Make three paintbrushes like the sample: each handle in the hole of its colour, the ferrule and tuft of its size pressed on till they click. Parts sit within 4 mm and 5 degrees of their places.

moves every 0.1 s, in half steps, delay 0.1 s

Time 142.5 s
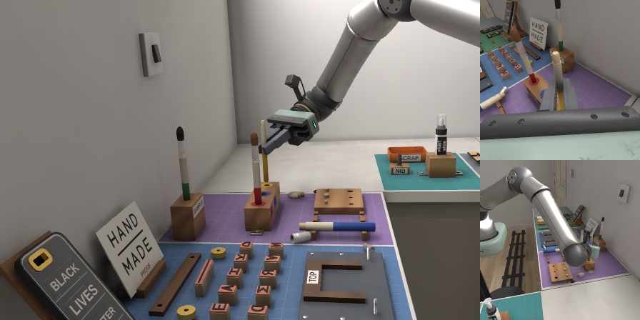C515 R507566502428537441436500577010e573492467

hold
hold
R501502498
R504506498
R504508498
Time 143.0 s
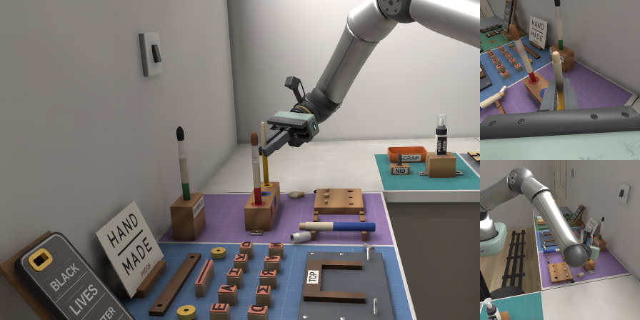C515 R507566502428538441436500577010e573492467

R503510500
R500512500
R500512500
R500514500500500497500
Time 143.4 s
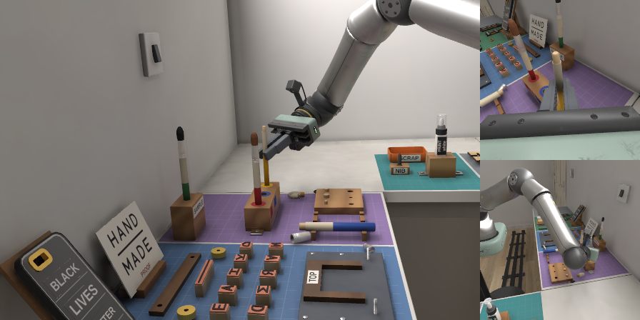C515 R508569502428537441436499577010e573493468

R500512500
R500512500
R503510500
R503510500
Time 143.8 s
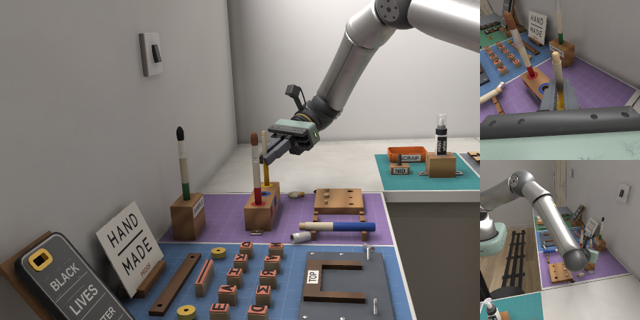C515 R508571502429538441436500577010e573495468

R502512501
R500514500
R500512500
R501510498
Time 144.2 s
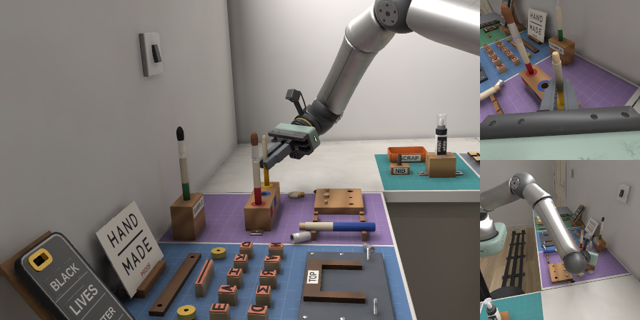C515 R508574502429538441436500577010e572496469

R503512500
R502512501
R502512501
R501512498
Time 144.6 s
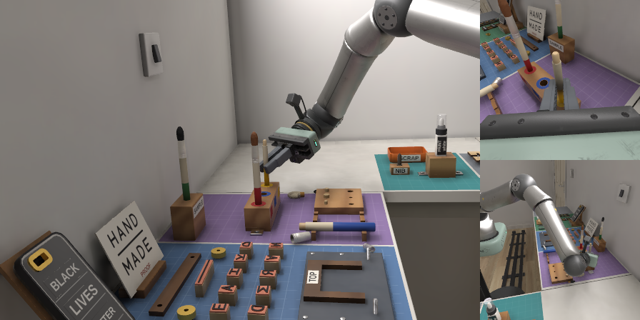C515 R508576502429538441436500577010e572498470

R501510498
hold
hold
R500500500500500500500
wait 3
R500500500500500500511
hold
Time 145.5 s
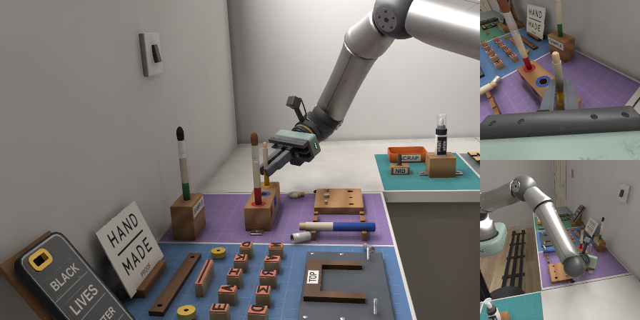C515 R508577502428538441436500577010e572499470

hold
hold
hold
hold
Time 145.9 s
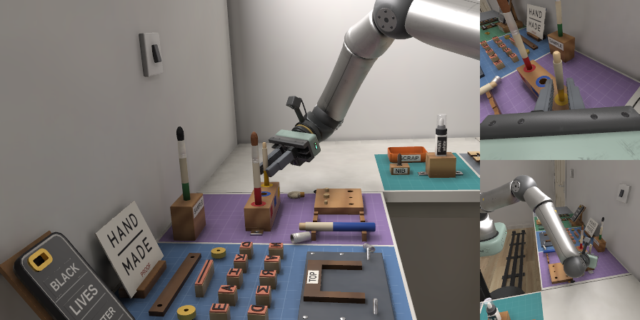C515 R508577502428538441436500577021e572499470

hold
hold
hold
hold
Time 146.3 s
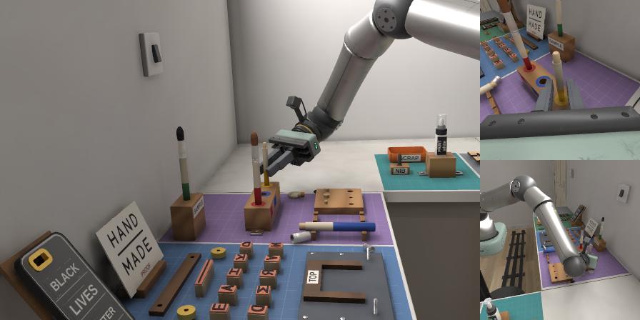C515 R508577502428538441436500577021e572499470

hold
hold
hold
hold
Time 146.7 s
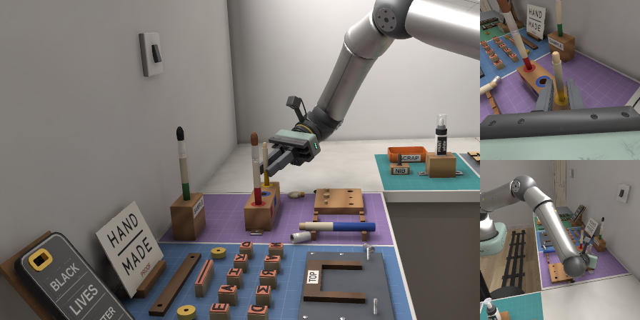C515 R508577502428538441436500577021e572499470

hold
R505498504
R514496509
R523488517501500498500
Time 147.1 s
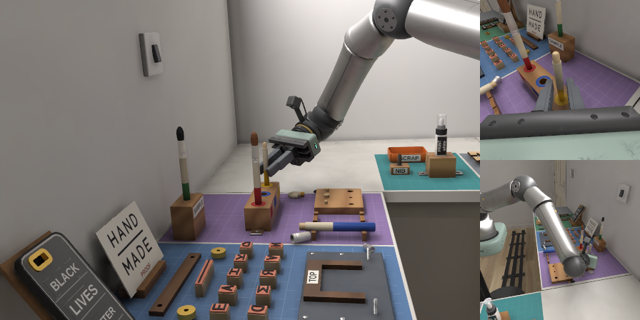C515 R508577503428538441436500577021e573498470

R534478516503498497500
R549466489510492485500
R559460458519484474500
R555462431526476472500
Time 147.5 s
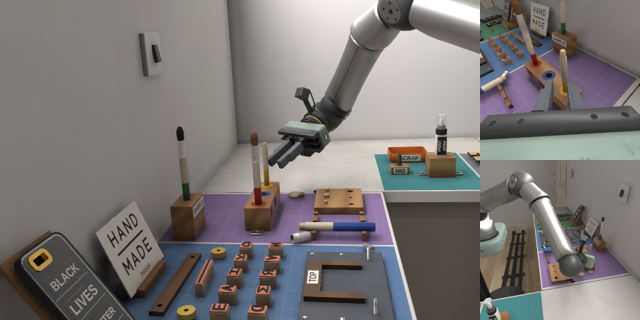C515 R517571502434546441434501575021e574487465

R551472420529472472500
R547478414532470472500
R542484410533468473500
R539492410533464476500
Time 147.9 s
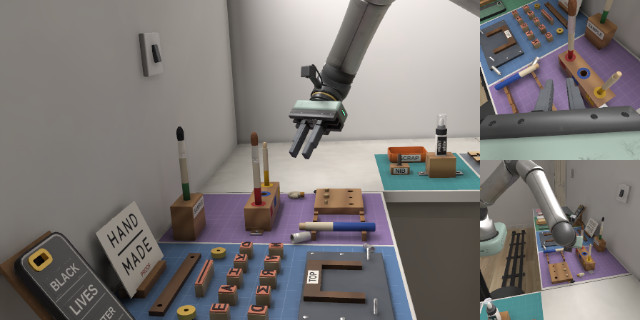C515 R528565485458571443420500560021e572469444

R538498412532462480500
R538506412533462483500
R538512412532462487500
R536522410530460489500
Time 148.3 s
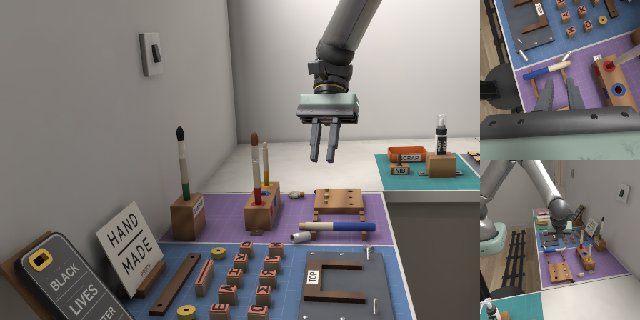C515 R537566465483588455407500536021e575457424

R534530413528460492500
R532540415525462495500
R531548419523464498500
R528556429517470499500
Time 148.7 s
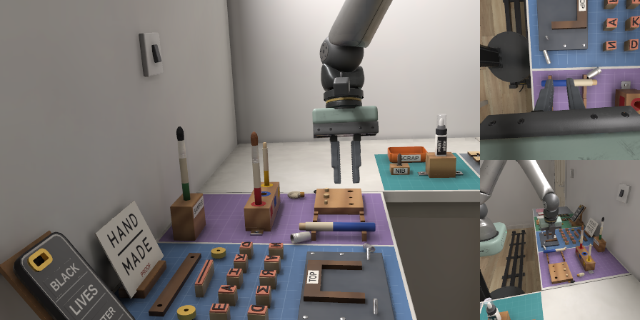C515 R544573446498596472400500507021e579451409

R522558446511478499500
R513548469506486500500
R505534488
R498518499
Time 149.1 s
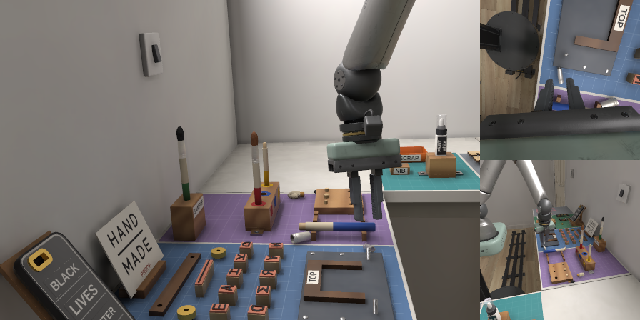C515 R548584436502598479400500493021e576453407

hold
hold
hold
R500518500500498500500
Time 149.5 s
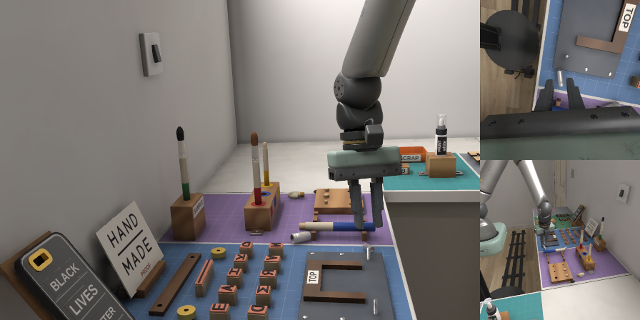C515 R548586436502598479400500493021e575454407

R500534500499498502500
R500540500499498502500
R503538500
R500528500
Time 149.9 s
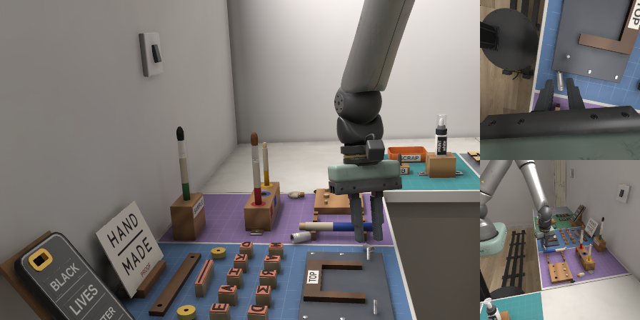C515 R548594436502598478400500491021e570458410

R500518500
R500510500
hold
hold
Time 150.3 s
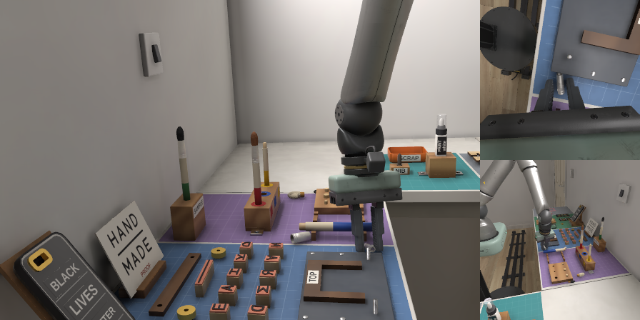C515 R548597436502598478400500491021e568460411

R500500500500500500479
hold
hold
hold
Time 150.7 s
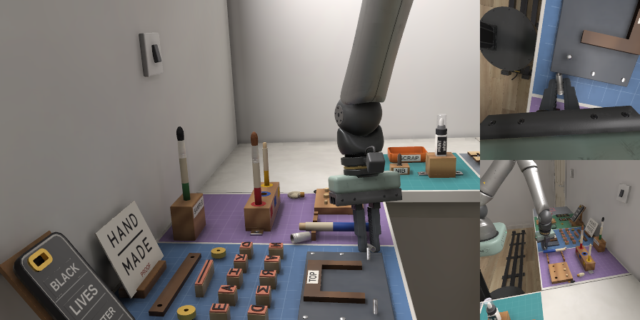C515 R548597436502598478400500491010e568460411

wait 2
R500490500
R499474504498502499500
R493442515490510499500
R481418529482518500500
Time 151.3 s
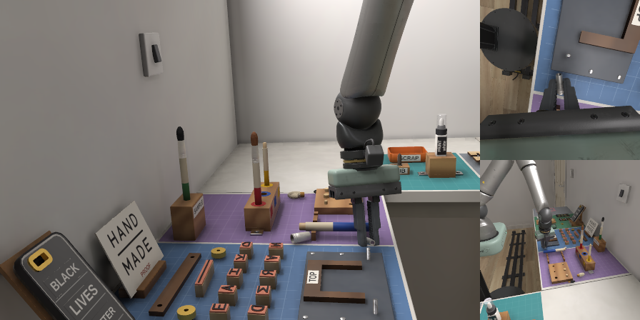C515 R547590438501597475400500494010e571457410

R474412543473528501500
R466420555466534503500
R462428564464536506500
R457432566462536507500
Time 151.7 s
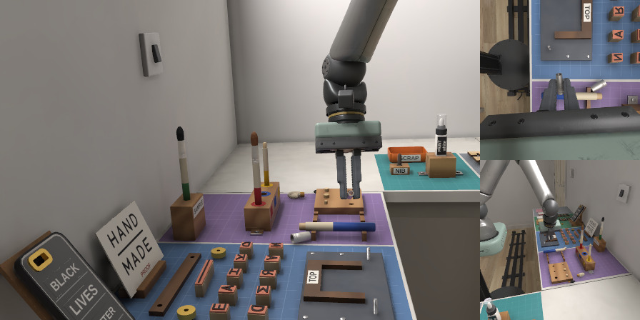C515 R540572449491589455402499518010e575455419

R454434571461536512500
R451438574462538515500
R451442577463538516500
R449446580463536519500
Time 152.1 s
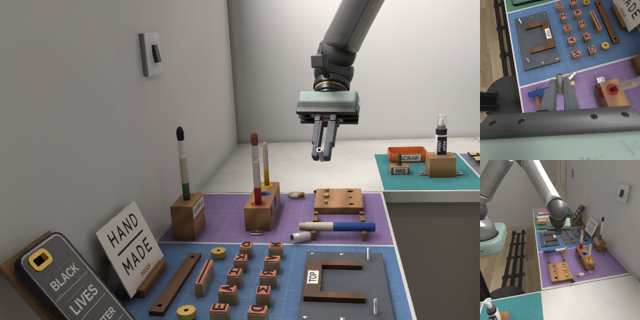C515 R530558465468571438411499545010e574461435

R447450581464536524500
R448456584465536526500
R448464587466534529500
R445476590466534531500
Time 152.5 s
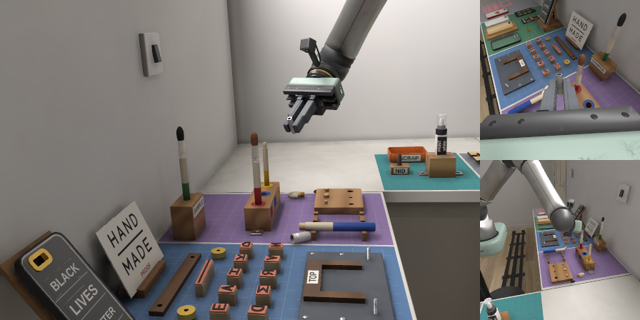C515 R519548484440545434425499567010e576470451

R448496590466532534500
R453514583469530534500
R464540564476522529500
R479556540485514518500
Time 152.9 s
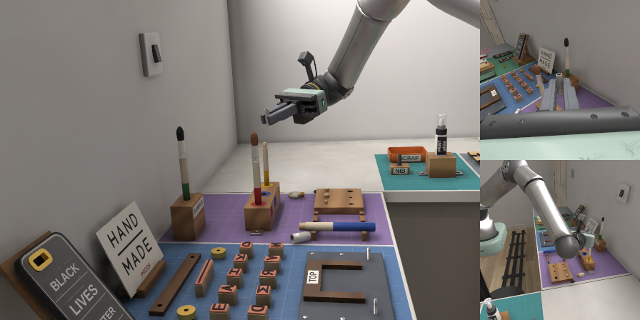C515 R509550501421515441440500580010e577487467

R489546519492508509500
R496524505
hold
hold
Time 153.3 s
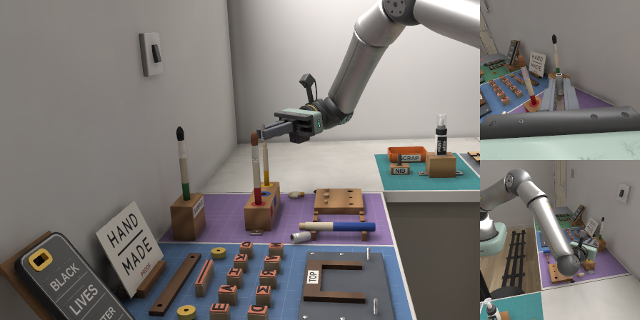C515 R508557503418509443443500582010e577493471

hold
R500502500
R503504497
R504506495
R503508497
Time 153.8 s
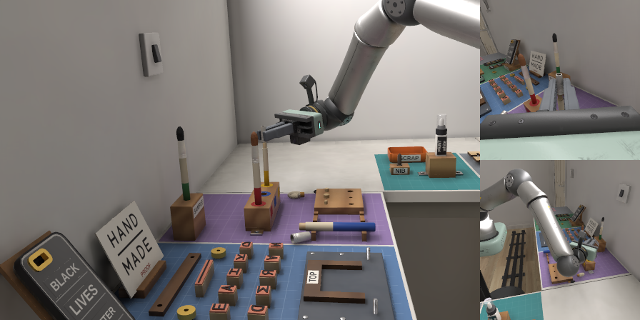C515 R508557503418509443443500582010e577493471

R500510500
R500510500
R500510500
R500510500
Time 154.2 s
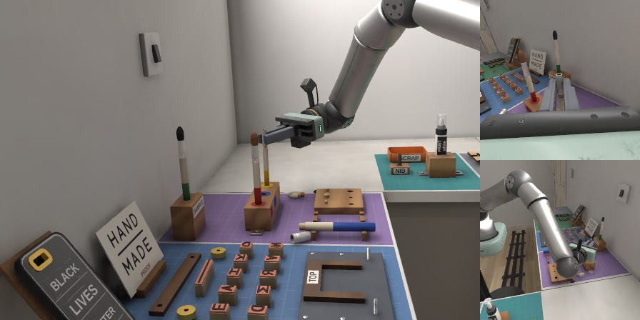C515 R508560503418509443443500582010e576494471

R500508500
hold
hold
R500506500
R500510500
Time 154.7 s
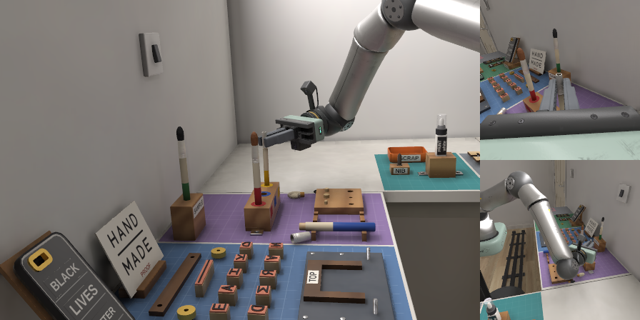C515 R508560503418509443443500582010e576495472

R500514500
R500518500
hold
hold
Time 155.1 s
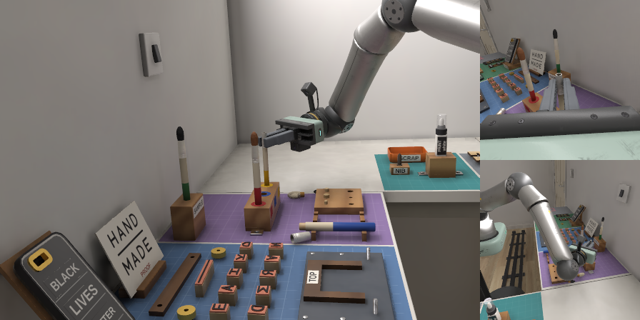C515 R508561503418508443443499582010e576496472

hold
R502510501
R502506501501500496515
R501504498
hold
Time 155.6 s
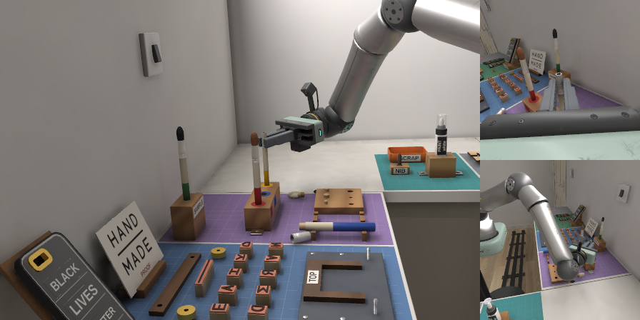C515 R508561503418508443443500582024e576496472

R500498500
hold
hold
hold
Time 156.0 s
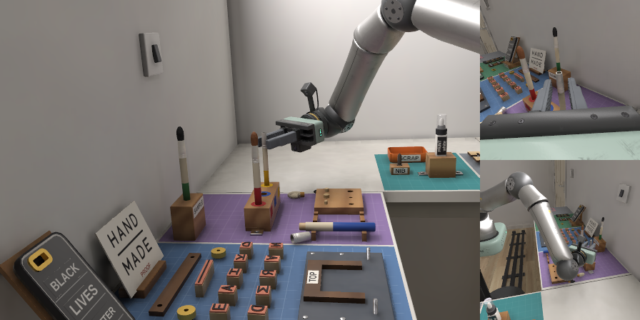C515 R508561503418509443443500582025e576496472

hold
R506494505
R515486510501502498500
R527474520504514493500
